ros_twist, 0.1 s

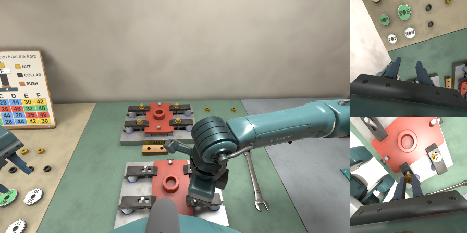R 287 -77 975, 0 0 -100, 93 -37 0, 16. L 319 355 1032, 0 0 -100, 86 -52 0, 41. Base. Camera 112 -5 1406, 72 -4 -69, -5 -100 0

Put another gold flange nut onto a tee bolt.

right_twist: {linear: {x: 0.005, y: 0.005, z: -0.039}, angular: {x: 0.00, y: 0.00, z: 0.00}}
right_gripper: {position: 0.007}
left_twist: {linear: {x: 0.000, y: 0.000, z: 0.000}, angular: {x: 0.00, y: 0.00, z: 0.00}}
left_gripper: {position: 0.041}
cmd_vel: {linear: {x: 0.000, y: 0.000}, angular: {z: 0.00}}
